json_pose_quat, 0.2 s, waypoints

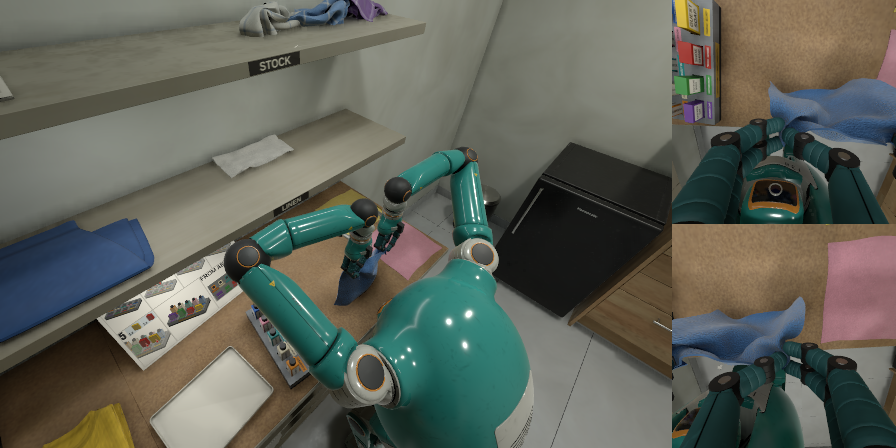R 317 -145 216, -1 0 -100, 3 -100 0, 0, tips 0 -6 143, 12 7 145, -12 6 145. L 313 -7 216, -1 0 -100, 4 -100 0, 0, tips 0 6 143, 12 -7 145, -12 -7 145. Base. Camera -28 435 949, 50 -51 -70, -68 -73 5
{"right": {"position": [0.317, -0.145, 0.216], "rotation": [0.001, -1.000, -0.017, 0.004], "gripper": 0.000, "thumb": [0.000, -0.006, 0.143], "index": [0.012, 0.007, 0.145], "middle": [-0.012, 0.006, 0.145]}, "left": {"position": [0.313, -0.007, 0.216], "rotation": [0.002, 1.000, 0.018, -0.003], "gripper": 0.000, "thumb": [0.000, 0.006, 0.143], "index": [0.012, -0.007, 0.145], "middle": [-0.012, -0.007, 0.145]}, "base": [0.000, 0.000, 0.000]}

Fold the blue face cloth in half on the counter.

{"right": {"position": [0.336, -0.144, 0.205], "rotation": [0.001, -1.000, -0.017, 0.003], "thumb": [0.000, 0.009, 0.135], "index": [0.012, -0.006, 0.139], "middle": [-0.012, -0.007, 0.139]}, "left": {"position": [0.331, -0.006, 0.206], "rotation": [0.002, 1.000, 0.019, -0.002], "thumb": [0.000, -0.009, 0.135], "index": [0.012, 0.005, 0.140], "middle": [-0.012, 0.004, 0.139]}}
